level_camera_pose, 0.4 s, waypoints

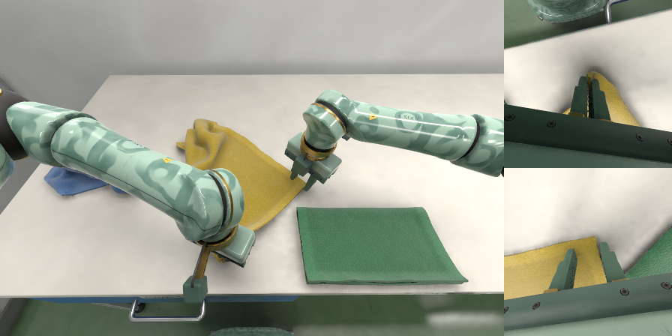R 126 446 308, -5 100 4, 69 6 -72, 34. L -53 435 125, 1 100 0, -91 1 42, 4. Base. Head 0 52. Camera 1270, 0 79 62, 100 0 0
R531611327495600504569506428034 L487609281501600500409501542004 B500500500 E500500

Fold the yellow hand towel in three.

R532614327495600504569507428034 L487609281501600500409501542000 B500501500 E499500
